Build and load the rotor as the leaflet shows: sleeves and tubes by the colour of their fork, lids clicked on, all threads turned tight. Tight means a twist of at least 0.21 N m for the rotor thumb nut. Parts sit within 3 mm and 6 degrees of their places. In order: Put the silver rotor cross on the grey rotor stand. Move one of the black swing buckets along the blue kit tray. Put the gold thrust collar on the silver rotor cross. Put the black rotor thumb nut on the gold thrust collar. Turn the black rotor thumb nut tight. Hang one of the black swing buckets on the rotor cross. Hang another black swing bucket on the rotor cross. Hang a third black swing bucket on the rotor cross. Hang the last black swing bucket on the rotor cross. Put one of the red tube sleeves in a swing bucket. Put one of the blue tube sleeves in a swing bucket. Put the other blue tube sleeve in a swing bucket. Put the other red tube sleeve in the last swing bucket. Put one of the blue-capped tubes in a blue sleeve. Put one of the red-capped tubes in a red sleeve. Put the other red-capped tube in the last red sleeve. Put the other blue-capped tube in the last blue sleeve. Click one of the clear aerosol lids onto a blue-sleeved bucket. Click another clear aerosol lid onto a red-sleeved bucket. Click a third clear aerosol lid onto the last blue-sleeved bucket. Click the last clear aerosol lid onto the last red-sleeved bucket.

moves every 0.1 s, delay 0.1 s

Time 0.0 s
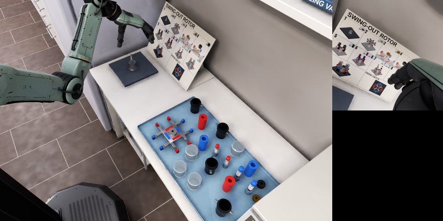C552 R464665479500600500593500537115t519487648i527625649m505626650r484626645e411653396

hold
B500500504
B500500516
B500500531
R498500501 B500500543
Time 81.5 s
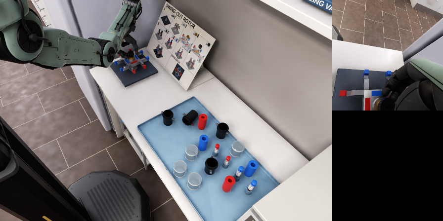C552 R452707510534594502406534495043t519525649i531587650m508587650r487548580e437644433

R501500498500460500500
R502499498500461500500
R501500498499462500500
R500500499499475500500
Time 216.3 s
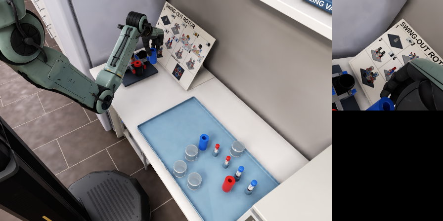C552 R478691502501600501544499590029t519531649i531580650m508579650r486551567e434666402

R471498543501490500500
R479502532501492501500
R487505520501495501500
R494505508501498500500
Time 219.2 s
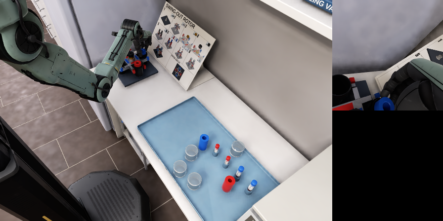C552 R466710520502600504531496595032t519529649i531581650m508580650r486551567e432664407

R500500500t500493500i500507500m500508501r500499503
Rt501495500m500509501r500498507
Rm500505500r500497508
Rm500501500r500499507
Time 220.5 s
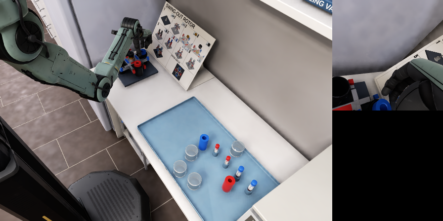C552 R466706519502600504531496595046t520523649i531588650m508589650r486549580e432664407

R515483471499506500500
R521490459499509500500
R525496450500511500500
R526500447500511501500
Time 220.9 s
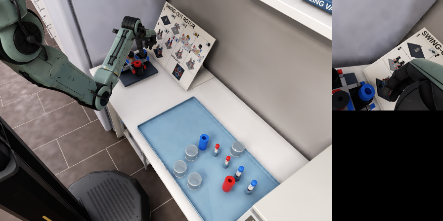C552 R475701503502600504542496590046t520523649i531588650m508589650r486549580e431669396

R526501447499511500500
R526502448498511500500
R526502448498511500500
R527502448499511500500
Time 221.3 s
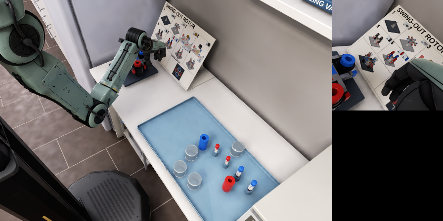C552 R487701480502600503557496582046t520523649i531588650m508589650r486549580e429673382

R527502447499512500500
R526502447499512500500
R526502447499511500500
R527502447499511500500
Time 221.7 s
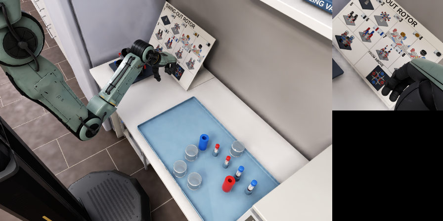C552 R498701457502600503570497571046t520523649i531588650m508589650r486549580e425676371

R527502447499512500500
R526502447499512500500
R526502447499511500500
R526502448498511500500
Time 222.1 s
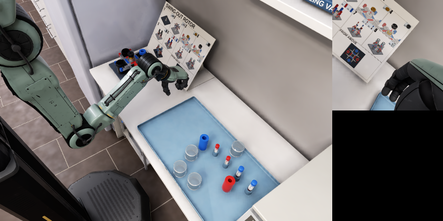C552 R510702433502600502581497558046t520523649i531588650m508589650r486549580e421676365

R527502447498512500500
R527502447499511500500
R526502447499511500500
R526502447499512500500
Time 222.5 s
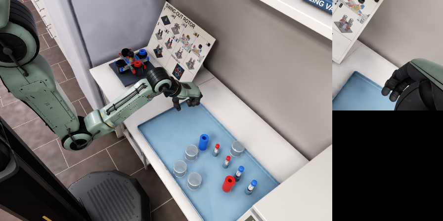C552 R522703410502600501590498543046t520523649i531588650m508589650r486549580e421676364

R527501448499512500500
R525501451499511500500
R523502455499510500500
R518501464499508499500
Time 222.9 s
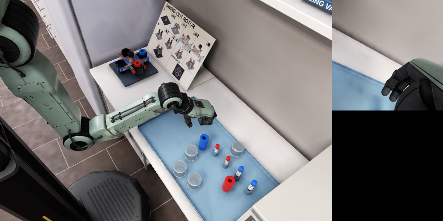C552 R533703389501600501596499528046t520523649i531588650m508589650r486549580e425676363

R513501474499505499500
R507501486499503500500
hold
hold
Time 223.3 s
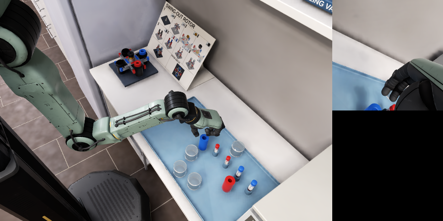C552 R537703382501600501597499523046t520523649i531588650m508589650r486549580e427676363

hold
R502510501499500499500t500499500i500501500m500501500
R503520502
R502522502
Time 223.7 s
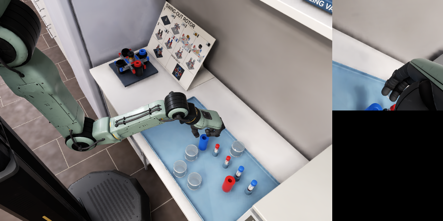C552 R537708382502600500597498523047t520523649i531589650m508589650r486549580e426676363

R500519501
R499516500
R499513500
R500507500
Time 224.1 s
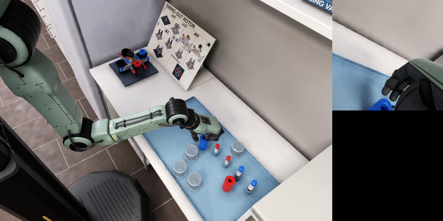C552 R538714383502600500597498523047t519523649i531589650m508590650r486549580e425676363

hold
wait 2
Rt500504500i500496500m500496500
Rt500506500i500494500m500494500
Ri500494500
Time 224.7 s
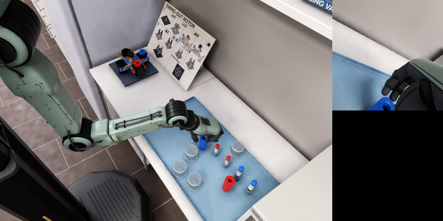C552 R538716383502600500597498523043t520525649i531587650m508587650r486549580e424676362

Rt500505500i500494500m500494500
Rt500504500i500494500m500494500
Rt500504500i500494500m500494500
Rt500501499i499498499m500499499
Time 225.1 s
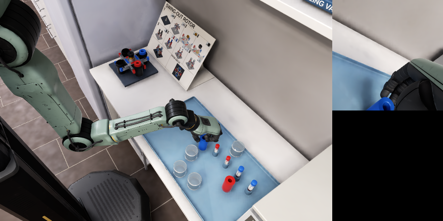C552 R538716383502600500597498523032t520530649i531581650m508581650r486549580e424676362

Rt500507499i499497499m500498499r500500499
Rt501512497i499496498m500496498r500500496
Rt501514497i499494499m500495498
R497493503500499500500m500494498r500500496
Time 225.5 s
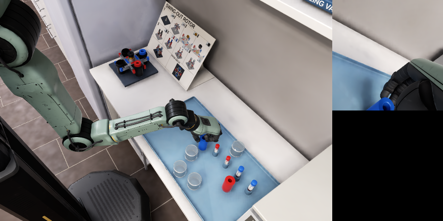C552 R538716383502600500597498523030t520530649i531579650m508580650r486549578e424676362

R491482510500497500500t501513497i499492498m500493498r500500497
R482478522500493500500r500500497
R471481536500490500500r500501497
R463486544500488500500
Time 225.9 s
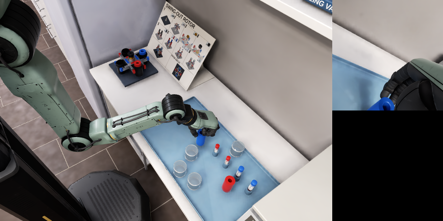C552 R533709387502600500596498528029t520531649i531579650m508579650r487549573e422676363

R461489546500486501500r500501497
R461491546501486501500
R462492547501486501500r500501497
R461492547501486501500
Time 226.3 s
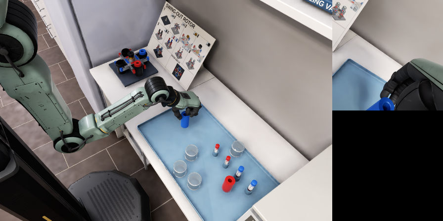C552 R514704410503600500587498548029t520531649i531579650m508579650r486550569e413676361

R461491547501486501500
R460491547501486501500
R461492547501486501500
R461492547501486501500
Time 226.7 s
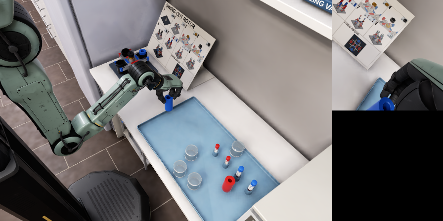C552 R499700428503600500577498564029t520531649i531579650m508579650r486551568e412676359

R461492547501486501500
R461491547501486501500
R461491547501486501500
R461491547501486501500
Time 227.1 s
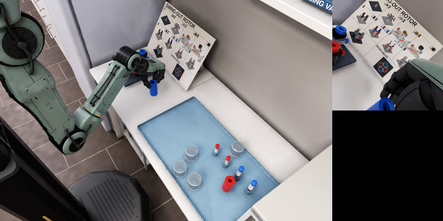C552 R479696451503600501560498580029t520531649i531579650m508579650r486551568e417676363

R461491548501486501500
R461491548501486501500
R461492547500486501500
R461492547501486501500
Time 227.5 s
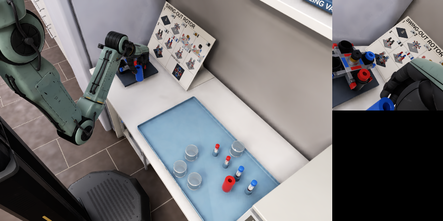C552 R464693469502600501544498590029t520531649i531579650m508579650r486551568e420676371

R461492548501486501500
R463493546501486501500
R464495544501487501500
R471501536501490501500
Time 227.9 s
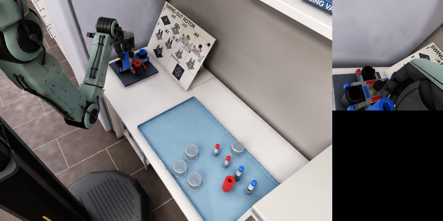C552 R444689492502600501522498598029t520531649i531579650m508579650r486551568e422672389

R481509524501493500500
R490511512501496500500
R497506504
hold
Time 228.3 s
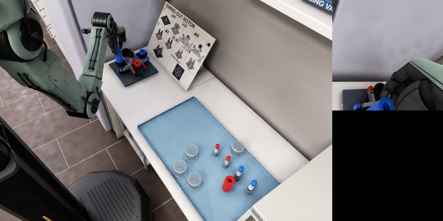C552 R437692501502600501513498599029t520531649i531579650m508579650r486551568e422671392

hold
R500501501500500501500
R500504501499500501500
R501509501
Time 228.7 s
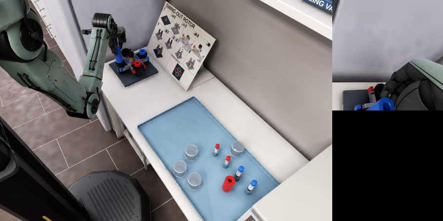C552 R437693501501600501513498599029t520531649i531579650m508579650r486551568e422671393

R501515500
R500521500
R500523500
R500523500
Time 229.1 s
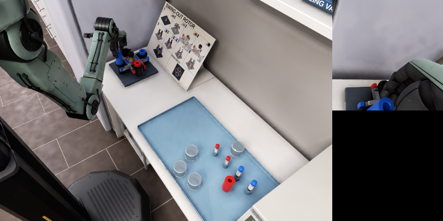C552 R437701501501600501513499599029t520531649i531579650m508579650r486551568e421672390

R500521500
R500518499
R500513499
R500506500
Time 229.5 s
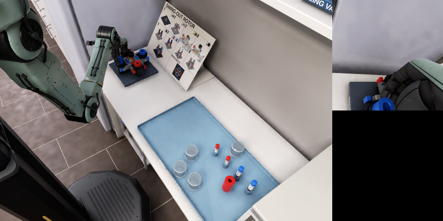C552 R437710501501600501513499599029t520531649i531579650m508579650r486551568e421673388

hold
hold
Rt500510498i500495499m499495498r500501500
Rt500503500i500498500m500498500
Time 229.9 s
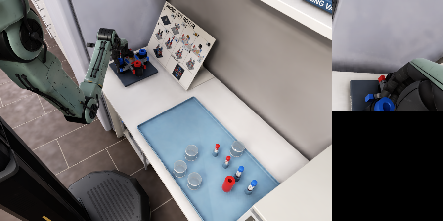C552 R437710501501600501513499599029t520531649i531579650m508579650r486551568e421673388

Rt500499500i500501500m500501500r500499500
Rr500499500
Ri500501500m500501500
Rt500499500i500501500m500501500
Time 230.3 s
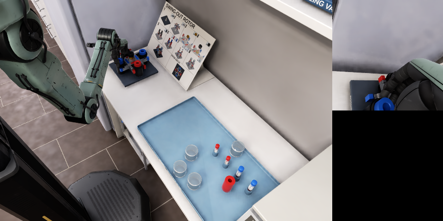C552 R437710501501600501513499599032t520529649i531580650m508580650r486551568e421673388

Rt500497500i500503500m500504500
Rt500493500i499507500m500509500r500499503
Rt500495500m500507500r500499506
Rt500498500r500499506
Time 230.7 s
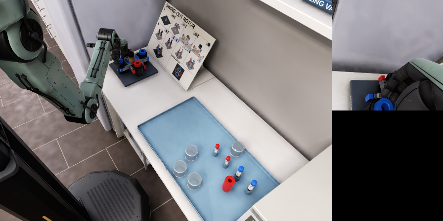C552 R437710501501600501513499599045t519523649i531587650m508588650r487550571e421673388

Rr500499507
Rr500499506
Rm500499500
hold
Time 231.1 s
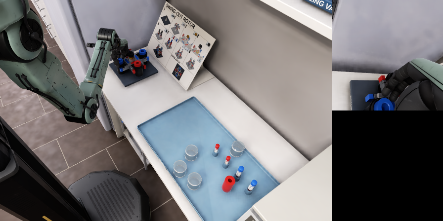C552 R437710501501600501513499599045t519524649i530588650m508589650r487548578e421673388

Rr500500501
hold
R500498500
R500489500
R502481498
R510479486500504500500
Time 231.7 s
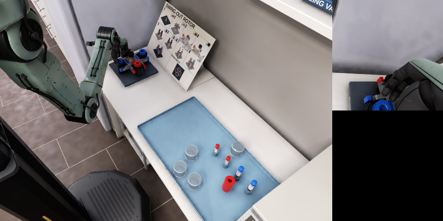C552 R437706501501600501513499599045t519524649i530588650m508588650r487548580e421673388

R520483471500508500500
R528489459500511500500
R533495452499512500500
R536500450499513500500
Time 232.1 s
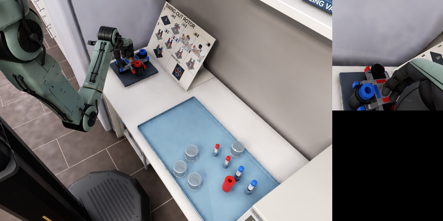C552 R449700484501600502528498596045t519524649i530588650m508588650r487548580e420675377

R536502450499514500500
R535502450499514500500
R535501450499513500500
R536502450499513499500
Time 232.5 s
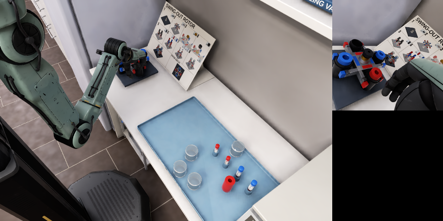C552 R465701462500600502547499588045t519524649i530588650m508588650r487548580e416676363

R536502450499514499500
R536502450499514499500
R536502450499514499500
R535502450499514500500
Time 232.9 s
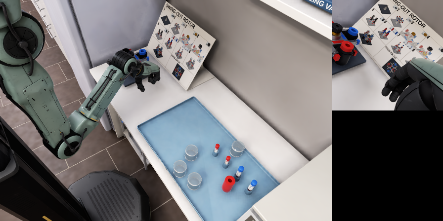C552 R481701441501600502564498577045t519524649i530588650m508588650r487548580e410676355

R536501449499514500500
R536502449499513499500
R536502450499513499500
R535501450499514499500
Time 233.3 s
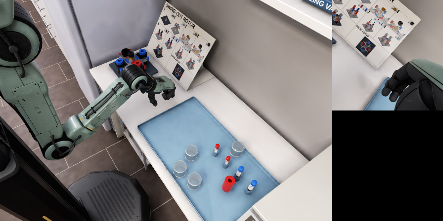C552 R497702419501600502578498562045t519524649i530588650m508588650r487548580e405676356

R536501450499514499500
R536502450498514500500
R536502450498514500500
R536501450499514499500
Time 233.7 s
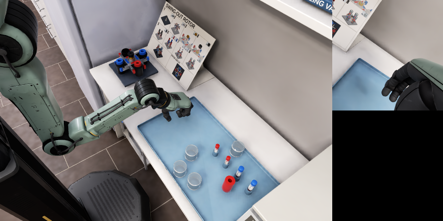C552 R513702397501600501590499544045t519524649i530588650m508588650r487548580e409676360

R536501449499514499500
R536501450499513499500
R536502450499513500500
R536502450499514500500
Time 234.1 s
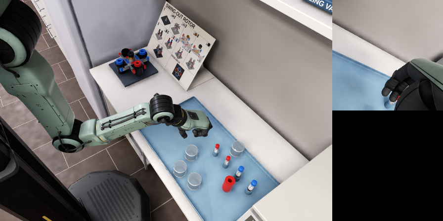C552 R529702375501600502597499525045t519524649i530588650m508588650r487548580e420676362

R536501450499514499500
R536501450499514499500
R535501450499514500500
R534501452498513500500
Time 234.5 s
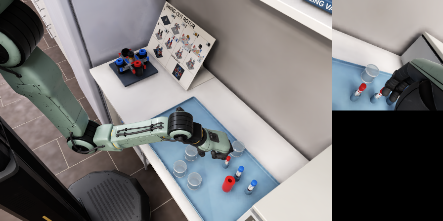C552 R544703353501600501600499504045t519524649i530588650m508588650r487548580e434675359

R532501456498512499500
R526500465499510499500
R518500475499507499500
R509500486
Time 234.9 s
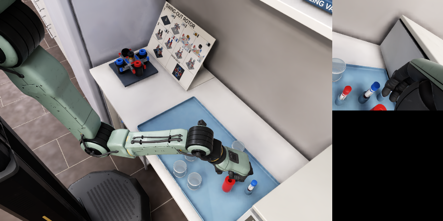C552 R556703337501600500599499489045t519524649i530588650m508588650r487548580e445672355

hold
hold
hold
R501514501500501500500t500499500i500502500m500502500
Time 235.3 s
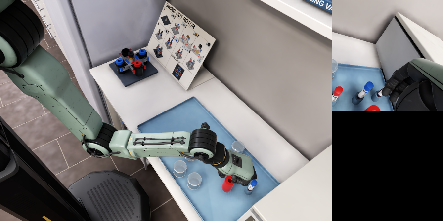C552 R556703336502600500599498489045t519524649i530588650m508588650r487548580e445672354

R501527502
R499529502
R499523501
R499513500
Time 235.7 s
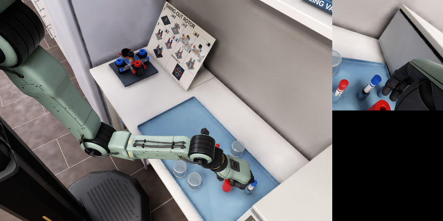C552 R557715337501600500599499488048t519523649i530590650m508590650r487548580e443673355

R500504500
hold
R500500500
Rt500503500i500497500m500498500
Rt500506500i500494500m500495500
Ri500494500m500495500
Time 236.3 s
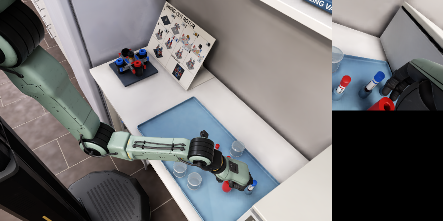C552 R556716337502600500599498488045t519524649i530588650m508589650r487548580e442673355

Rt500505500i500494500m500495500
Rt500504500i500494500m500495500
Rt500504500i500494500m500495500
Rt500499500i500499500m500495500
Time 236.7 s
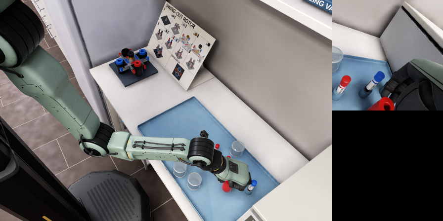C552 R556716337502600500599498488032t519530649i531581651m508582650r487548580e442673355

Rt500501499i500497499m500499499
Rt501507499i500495499m500498499r500500499
Rt501513498i500494499m500497499r500500496
R500497500
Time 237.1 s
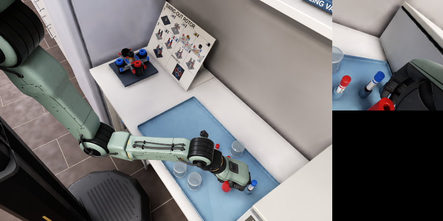C552 R556716337502600500599498488031t519529649i531579650m508580650r487548580e442673355

R499484502i499494498m500495498r500500496
R497469506500499499500i499493498r500500497
R489462519500496500500t501511497r500500497
R480464533500492501500t501513497i499493498r500501497
